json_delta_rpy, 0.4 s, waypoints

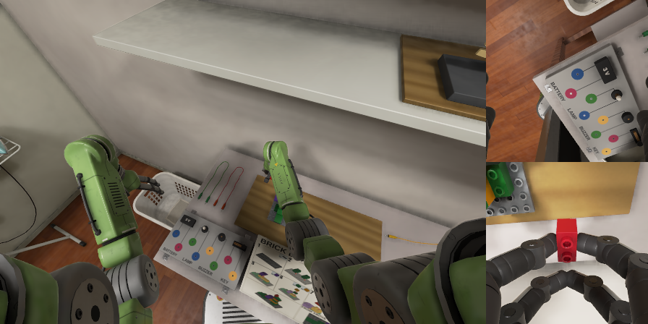R 605 -181 105, 26 -15 -95, 51 86 1, 9, tips 19 -12 145, 18 13 146, -18 4 146, -18 -5 146. L 410 338 282, 0 0 -100, 54 -84 0, 126, tips 18 74 147, 18 -74 147, -18 -74 147, -18 74 147. Base. Camera 107 -3 900, 58 -3 -81, -5 -100 0

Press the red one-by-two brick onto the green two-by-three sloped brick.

{"right": {"position": {"x": -32.3, "y": -15.5, "z": 51.3}, "rotation": {"roll": -0.2, "pitch": 0.4, "yaw": 36.0}, "grip": 0.00, "thumb": {"thumb_x": -0.1, "thumb_y": 28.2, "thumb_z": -17.4}, "index": {"index_x": 0.0, "index_y": -41.0, "index_z": -27.8}, "middle": {"middle_x": 0.0, "middle_y": -41.6, "middle_z": -32.9}, "ring": {"ring_x": 0.0, "ring_y": 40.5, "ring_z": -31.9}}, "left": {"position": {"x": -0.2, "y": -0.2, "z": 0.3}, "rotation": {"roll": 0.1, "pitch": 0.0, "yaw": 0.0}}}
